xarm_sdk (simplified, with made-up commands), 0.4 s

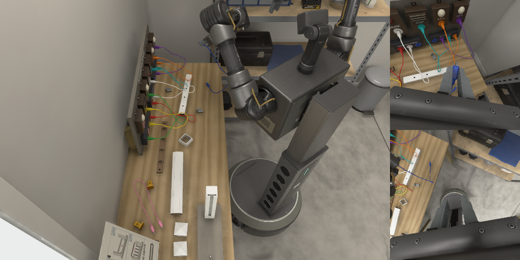R 394 -150 1349, 21 0 -98, 0 -100 0, 26. L 602 111 1144, 64 26 -72, 37 -93 0, 12. Base. Camera -411 872 2101, 48 -34 -81, -58 -82 0
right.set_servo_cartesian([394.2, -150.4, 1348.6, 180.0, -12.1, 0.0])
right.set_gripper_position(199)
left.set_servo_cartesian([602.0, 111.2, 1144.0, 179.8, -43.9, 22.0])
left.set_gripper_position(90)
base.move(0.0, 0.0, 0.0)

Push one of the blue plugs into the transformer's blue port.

right.set_servo_cartesian([394.5, -149.9, 1348.5, 179.9, -12.1, 0.1])
left.set_servo_cartesian([633.0, 194.3, 1084.0, 179.9, -43.2, 31.2])
left.set_gripper_position(3)
